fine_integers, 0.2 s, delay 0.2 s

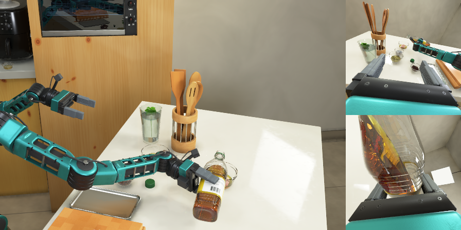R 393 -826 1002, -2 -100 -8, -22 -8 97, 77. L 394 -262 1113, 34 -93 -17, -94 -34 0, 94. Camera -664 -1375 1877, 73 50 -46, 58 -82 3
39287,-82575,100179,16456,-2007,1476,7679,39387,-26151,111265,16121,-11269,13497,9400

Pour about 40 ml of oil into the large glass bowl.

39148,-82558,100238,16304,-1636,1099,6736,39352,-26092,111342,16111,-11263,13507,9400
